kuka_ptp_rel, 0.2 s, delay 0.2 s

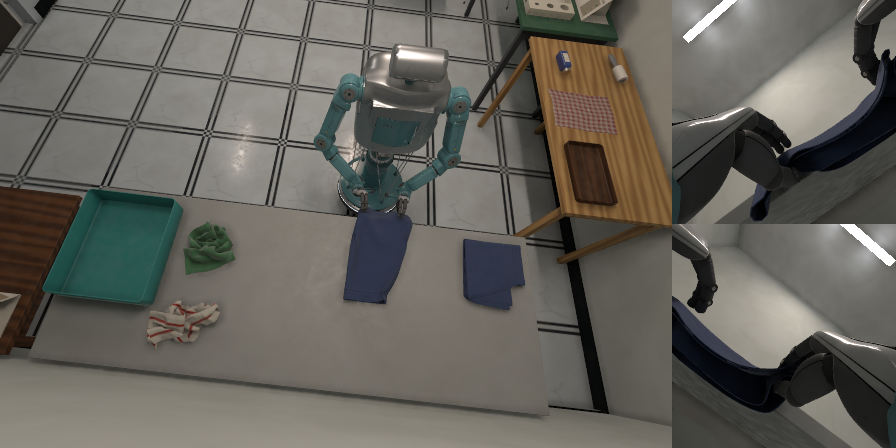R joints 24 23 -69 77 -112 -75 135, 499 -104 799, 98 12 -13, 13 2 99, 2, tips 17 44 119, 20 59 123, 4 63 122. L joints 27 18 -71 70 -113 -77 136, 507 71 800, 99 -14 -10, -10 1 -100, 33, tips 15 -23 124, 21 -70 125, 4 -71 125. Torso joints 254. Base. Camera 1170 -263 2195, -39 2 -92, -9 99 6

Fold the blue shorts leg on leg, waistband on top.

R: PTP_REL {A1 -0.05, A2 0.03, A3 -0.01, A4 0.09, A5 -0.01, A6 -0.02, A7 -0.07}
R: GRIP(0.0)
R: SET_thumb({thumb_x -1.0, thumb_y -5.6, thumb_z 2.8})
R: SET_index({index_x 0.4, index_y 3.1, index_z 1.7})
L: PTP_REL {A1 -0.37, A2 0.43, A3 0.05, A4 1.09, A5 0.33, A6 0.42, A7 -0.68}
L: GRIP(23.1)
L: SET_thumb({thumb_x -0.5, thumb_y 1.6, thumb_z 1.7})
L: SET_index({index_x 0.0, index_y -0.5, index_z 1.3})
L: SET_middle({middle_x 0.0, middle_y 1.5, middle_z 0.3})
